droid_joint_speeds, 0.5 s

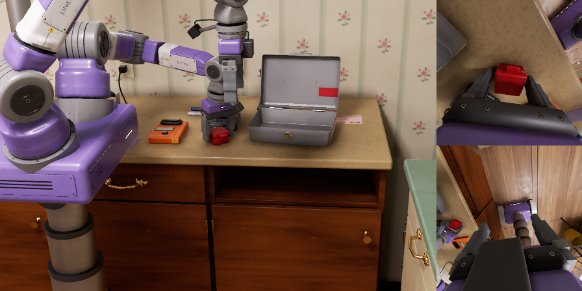R joints -42 40 -11 93 -11 60 39, 426 58 1150, 0 0 -100, 0 -100 0, 94. L joints 92 84 78 114 67 -93 -30, 315 429 884, -10 14 -99, -80 -59 -1, 72. Torso joints 352. Camera 617 -1209 1567, -17 90 -40, 99 16 -5

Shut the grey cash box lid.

[0.00, 0.00, 0.00, 0.00, 0.00, -0.01, 0.00, 0.00, -0.01, -0.07, 0.10, 0.05, 0.10, -0.07, 0.03, 0.24, 0.002]
